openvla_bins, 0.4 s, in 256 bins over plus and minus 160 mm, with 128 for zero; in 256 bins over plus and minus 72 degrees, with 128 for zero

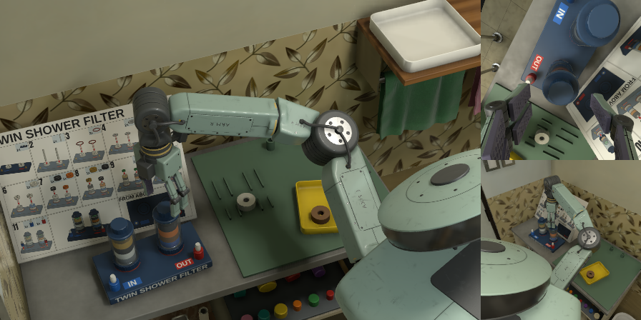R -162 78 1694, 3 70 71, -80 -42 44, 74. Base. Camera 1443, -3 -70 -71

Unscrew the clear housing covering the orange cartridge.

128 134 133 128 128 128 157 128 128 128
